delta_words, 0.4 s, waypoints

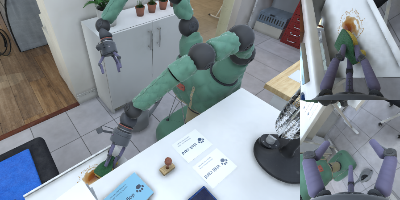R -182 621 846, 25 67 -70, -94 1 -33, 102. L -169 778 419, -41 62 -67, -58 39 71, 25. Camera 1462, 0 70 71, 100 0 0

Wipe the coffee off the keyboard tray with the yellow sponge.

R right 0 tipaway 0 L left 82 down 3 near 62 cw 2 close 4
